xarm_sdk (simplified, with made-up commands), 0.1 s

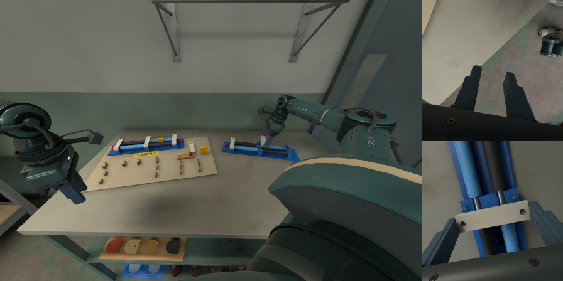R 380 -660 876, 19 15 -97, 62 -79 0, 89. L 486 58 970, 0 1 -100, -99 16 0, 30. Base. Head -40 34. Camera 97 -57 1287, 63 -53 -56, -65 -76 0
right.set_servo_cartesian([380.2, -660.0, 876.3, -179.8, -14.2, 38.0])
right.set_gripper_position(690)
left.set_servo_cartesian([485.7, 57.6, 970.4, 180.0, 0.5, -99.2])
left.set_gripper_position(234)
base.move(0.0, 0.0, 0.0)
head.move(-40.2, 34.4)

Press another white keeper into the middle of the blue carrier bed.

right.set_servo_cartesian([381.1, -659.0, 875.8, -179.8, -14.2, 38.1])
right.set_gripper_position(613)
head.move(-40.1, 34.4)
